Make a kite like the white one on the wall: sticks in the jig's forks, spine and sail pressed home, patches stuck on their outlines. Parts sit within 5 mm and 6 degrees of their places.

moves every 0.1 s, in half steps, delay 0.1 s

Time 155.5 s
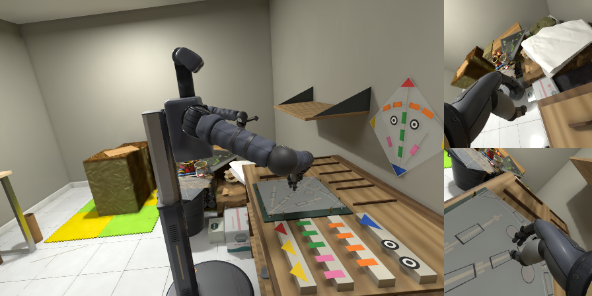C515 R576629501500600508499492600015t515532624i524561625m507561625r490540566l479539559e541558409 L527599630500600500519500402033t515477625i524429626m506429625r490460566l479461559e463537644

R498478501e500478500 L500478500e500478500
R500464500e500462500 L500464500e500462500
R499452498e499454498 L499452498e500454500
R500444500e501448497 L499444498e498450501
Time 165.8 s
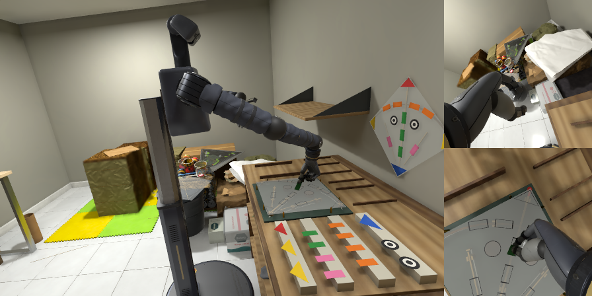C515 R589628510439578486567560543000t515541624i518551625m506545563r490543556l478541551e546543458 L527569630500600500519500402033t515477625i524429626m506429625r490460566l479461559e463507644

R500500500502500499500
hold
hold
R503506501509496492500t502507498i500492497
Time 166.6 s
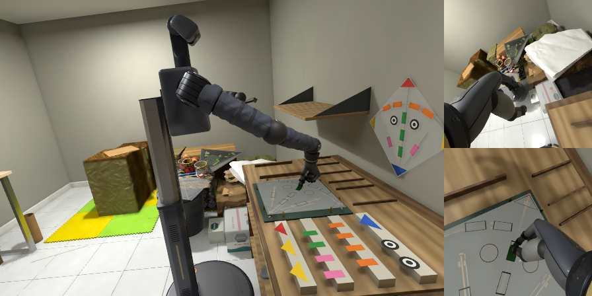C515 R590630510450587495572545553000t516540624i517551626m506544564r490542557l479541552e544547445 L527569631500600500519500402033t515477625i524429626m506429625r490460566l479461559e463507644

R494502494531500475500i500498499m500500504r500499503l500499503e475516422
R491502493532500472500m500500503r500499503
R490502492535500468500t501503499m500500503l500499502
R492504491535500468500t500504499r500499502
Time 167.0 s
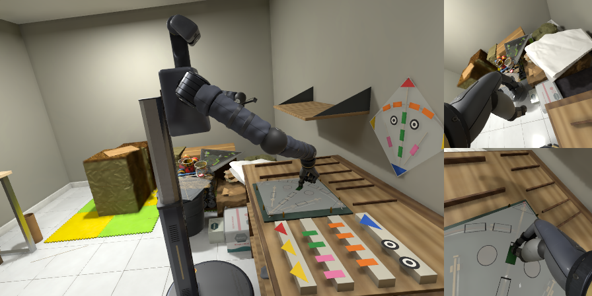C515 R589631509466593512578520560000t515539625i517550625m506544569r490541561l478540555e539550433 L527569630500600500519500402033t515477625i524429626m506429625r490460566l479461559e463507644

R492508491530500473500l501500502
R494506494519502484500m500500501r500500502
R499508498t500504499i500501500
Rm500500501
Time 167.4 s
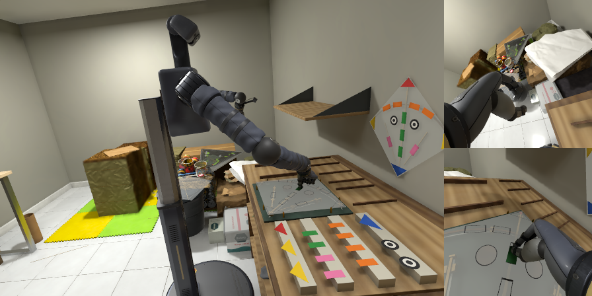C515 R588631508485593532579492560000t515539625i517550625m506544571r490541563l479540557e531554423 L527569630500600500519500402033t515477625i524429626m506429625r490460566l479461559e463507644

R500508500
hold
hold
R501508502t500502500
R502508503t500499500
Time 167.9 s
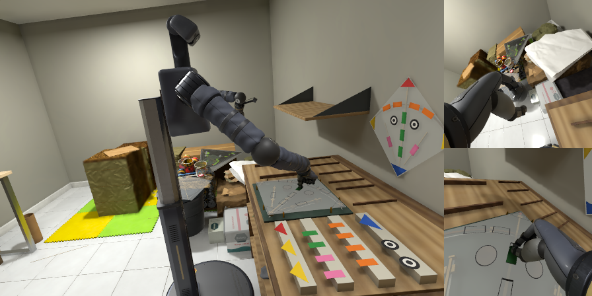C515 R589631508485593533579492560000t516538625i517550625m506544571r490541564l479540557e531554423 L527569630500600500519500402033t515477625i524429626m506429625r490460566l479461559e463507644

R505508504t500499500i500502501
R508508505t500497500i499503501
R509508507t500497500i499505502
R510508508500500500500t499493500i498513501m500500501
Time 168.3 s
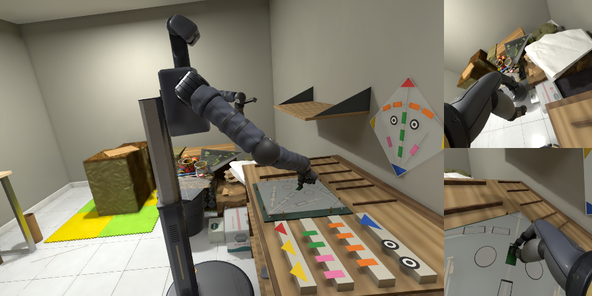C515 R589631509485593532579492560000t516536625i517550625m506544571r490541564l479540557e532554424 L527569630500600500519500402033t515477625i524429626m506429625r490460566l479461559e463507644

R511506507t499483499i498522499m500500502r500500501l500500501
R511506507t499482499i498526498r500500502
Rt498482499i499513499l500500501
Rt498487499i500499500m500500501l500499501
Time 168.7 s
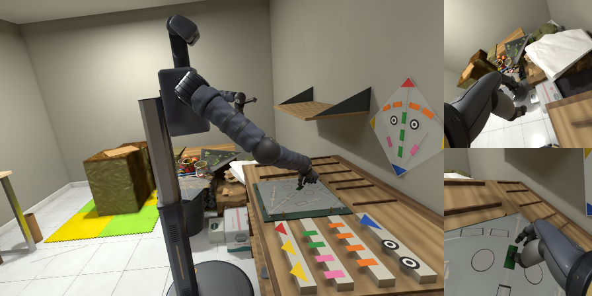C515 R591631510485593533579492560017t516525624i515570625m506544573r490541565l479540558e533554426 L527569630500600500519500402033t515477625i524429626m506429625r490460566l479461559e463507644

Rt497491500
R496506498
Rt497497501i500498500
Rt497498501
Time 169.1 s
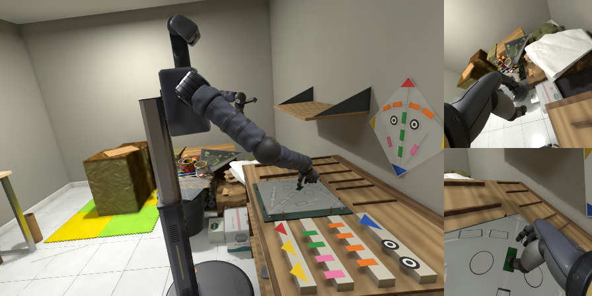C515 R592631511485593533579492560026t516516623i515570625m506544574r490541566l479539559e533554426 L527569630500600500519500402033t515477625i524429626m506429625r490460566l479461559e463507644

Rt497499501
Rt497501501
Rt497502501
Rt497503501
Rt496503500
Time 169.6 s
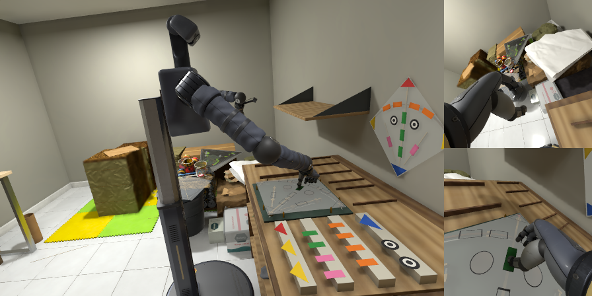C515 R592631511485593533579492560025t516517624i515569625m506544574r490541566l479539559e533554426 L527569630500600500519500402033t515477625i524429626m506429625r490460566l479461559e463507644

Rt496504500
Rt496504500
Rt496505500
hold
Rt496506499
Rt496506499
R500508500t496507499
R497500499
R491496493
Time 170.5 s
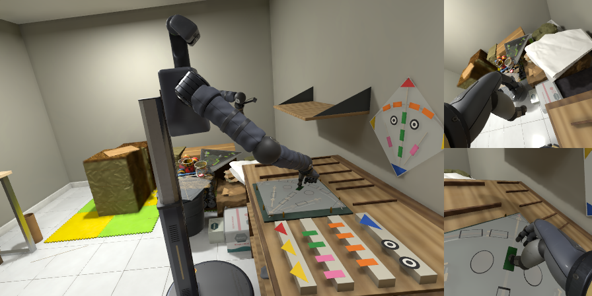C515 R592631510484593532579492560019t514522625i515569625m506544574r490541566l479539559e533554426 L527569630500600500519500402033t515477625i524429626m506429625r490460566l479461559e463507644

R486496488
R484500484t502500500
R488506491t503501500
R495508496t503500500
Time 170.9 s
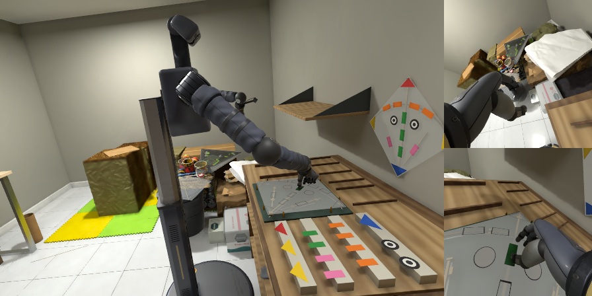C515 R589631508485593532579492560016t512525624i515569625m506544574r490541566l479539559e531554422 L527569630500600500519500402033t515477625i524429626m506429625r490460566l479461559e463507644

hold
R502504503
R504496507
R511494514t501500500
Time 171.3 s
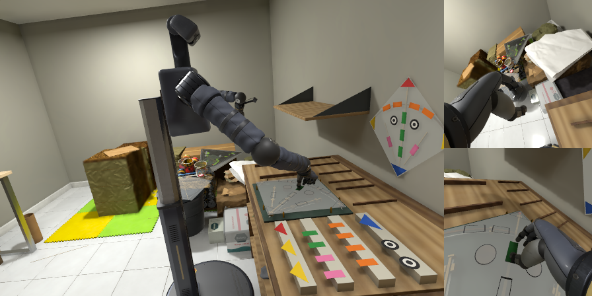C515 R589631508485593532579492560016t515525624i515569625m506544574r490541566l479539559e531554423 L527569630500600500519500402033t515477625i524429626m506429625r490460566l479461559e463507644

R526494529
R531500533
R520508523
R509510507
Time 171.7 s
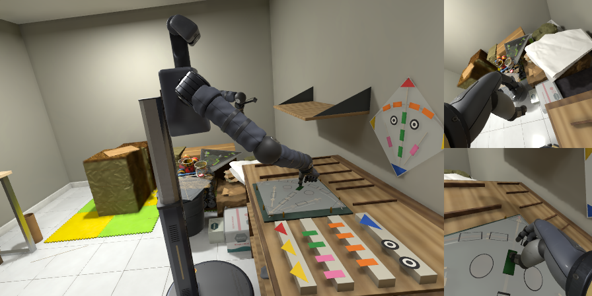C515 R593630513484593533579492560016t515525624i515569625m506544574r490541566l479539559e534554428 L527569630500600500519500402033t515477625i524429626m506429625r490460566l479461559e463507644

R502506499
Rt499501500
hold
hold
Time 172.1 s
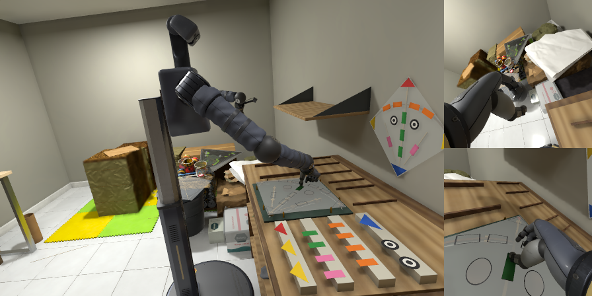C515 R594631514484593533579492560016t517526624i515569625m506544574r490541566l479539559e534555430 L527569630500600500519500402033t515477625i524429626m506429625r490460566l479461559e463507644

R498484497498496501500t498500501e508486486
R496468486498490501500t497500501e511476475
R490470464495472503500t499500500e509476472
R482484441490454506500
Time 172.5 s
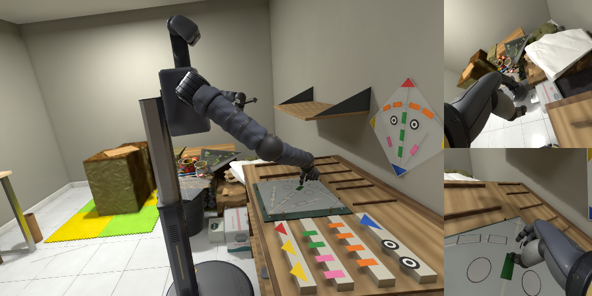C515 R594627512482594530576494565016t514525625i515569625m506544574r490541566l479539559e536551426 L527569631500600500519500402033t515477625i524429626m506429625r490460566l479461559e463507644

R475490426488442507500
R469494416486432508500
R466496411485424506500
R466496406482422506500t501500500
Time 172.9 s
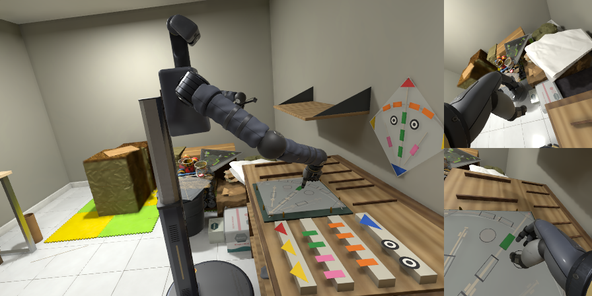C515 R588626497470594513547503588016t514526624i515569625m506544574r490541566l479539559e537549424 L527569630500600500519500402033t515477625i524429626m506429625r490460566l479461559e463507644

R464498403480422505500
R462498404480422502500e519472501
R461500402481420499500e514472489
R460500401479420496500
